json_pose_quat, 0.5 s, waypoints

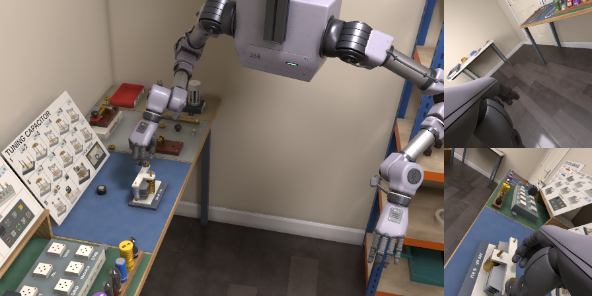R 280 -359 126, 0 2 -100, 100 -6 0, 30, tips 15 24 125, 22 69 126, 5 69 125, -11 40 66, -27 37 60. L 329 450 127, 0 0 -100, -100 0 0, 96, tips 15 12 123, 26 -105 124, 5 -106 125, -16 -106 122, -40 -102 103. Base. Camera 1492 469 1158, -76 -34 -56, -43 90 4
{"right": {"position": [0.280, -0.359, 0.126], "rotation": [0.005, -0.727, -0.686, -0.006], "gripper": 0.030, "thumb": [0.015, 0.024, 0.125], "index": [0.022, 0.069, 0.126], "middle": [0.005, 0.069, 0.125], "ring": [-0.011, 0.040, 0.066], "little": [-0.027, 0.037, 0.060]}, "left": {"position": [0.329, 0.450, 0.127], "rotation": [0.000, -0.707, 0.707, 0.000], "gripper": 0.096, "thumb": [0.015, 0.012, 0.123], "index": [0.026, -0.105, 0.124], "middle": [0.005, -0.106, 0.125], "ring": [-0.016, -0.106, 0.122], "little": [-0.040, -0.102, 0.103]}, "base": [0.000, 0.000, 0.000]}

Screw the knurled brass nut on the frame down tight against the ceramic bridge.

{"right": {"position": [0.269, -0.370, 0.128], "rotation": [-0.001, -0.727, -0.687, 0.002], "thumb": [0.015, 0.025, 0.124], "index": [0.023, 0.069, 0.125], "ring": [-0.012, 0.040, 0.066], "little": [-0.027, 0.038, 0.059]}, "left": {"position": [0.328, 0.449, 0.126]}, "base": [0.000, 0.000, 0.001]}
